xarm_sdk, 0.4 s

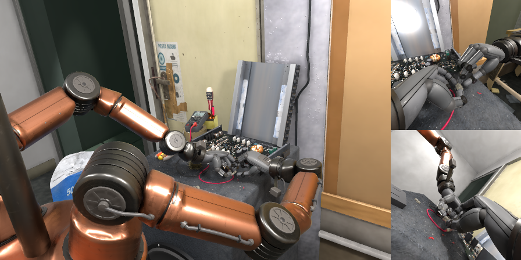R 491 -276 43, 17 76 -63, 25 58 77, 4, tips 12 28 105, 13 51 106, 5 37 62, -8 34 55. L 496 -263 26, -24 -66 -71, -93 36 -1, 8, tips 15 -24 91, 15 -52 91, 6 -37 56, -8 -35 50. Camera -396 -509 579, 85 34 -39, 33 -94 -10
right.set_servo_cartesian([491.4, -276.1, 43.1, 129.0, -5.2, 163.6])
right.set_gripper_position(37)
right.move_thumb(12.5, 27.6, 104.7)
right.move_index(13.3, 50.8, 105.7)
right.move_middle(4.9, 36.6, 62.0)
right.move_ring(-8.2, 33.6, 55.1)
left.set_servo_cartesian([495.5, -262.5, 25.8, -179.0, -44.8, -111.7])
left.set_gripper_position(80)
left.move_thumb(15.3, -24.2, 90.6)
left.move_index(14.9, -51.8, 91.4)
left.move_middle(5.6, -37.0, 56.1)
left.move_ring(-8.4, -35.1, 49.7)

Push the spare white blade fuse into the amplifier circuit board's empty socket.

right.set_servo_cartesian([494.4, -267.8, 35.9, 129.0, -5.2, 163.6])
right.set_gripper_position(39)
right.move_thumb(12.6, 27.6, 104.7)
right.move_index(13.2, 50.7, 105.5)
right.move_middle(4.9, 36.6, 61.9)
right.move_ring(-8.2, 33.6, 55.2)
left.set_servo_cartesian([495.6, -262.5, 25.8, -179.0, -44.8, -111.7])
left.set_gripper_position(40)
left.move_thumb(15.4, -26.4, 89.5)
left.move_index(15.3, -48.7, 89.9)
left.move_middle(5.6, -37.0, 55.3)
left.move_ring(-8.4, -35.1, 49.8)
